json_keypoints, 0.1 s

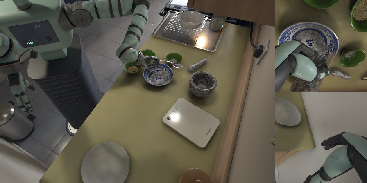R 467 19 235, 0 0 -100, 100 0 0, 81, tips 13 -10 103, 18 89 104, 3 90 105. L 278 574 120, -29 95 -11, -25 4 97, 0, tips 13 -34 103, 18 -44 104, 4 -44 104. Camera 919 364 771, -58 9 -81, 21 98 -5
{"right": {"points": [467.6, 19.6, 355.0, 416.9, 19.3, 235.1, 517.5, 19.5, 234.8], "thumb": [12.6, -10.3, 103.3], "index": [17.8, 89.0, 104.3], "middle": [3.4, 89.6, 105.3]}, "left": {"points": [312.4, 459.9, 133.4, 275.3, 574.4, 129.4, 280.3, 573.6, 110.1], "thumb": [13.0, -34.0, 103.2], "index": [17.8, -43.5, 104.4], "middle": [4.4, -43.9, 104.1]}}

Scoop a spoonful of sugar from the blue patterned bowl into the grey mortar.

{"right": {"points": [467.5, 19.6, 355.1, 416.8, 19.3, 235.2, 517.4, 19.4, 234.9]}, "left": {"points": [337.5, 488.7, 141.2, 303.5, 604.2, 137.4, 308.8, 603.4, 118.1], "thumb": [15.4, -54.2, 93.2], "index": [16.9, -32.9, 99.8], "middle": [4.1, -33.4, 98.3]}}
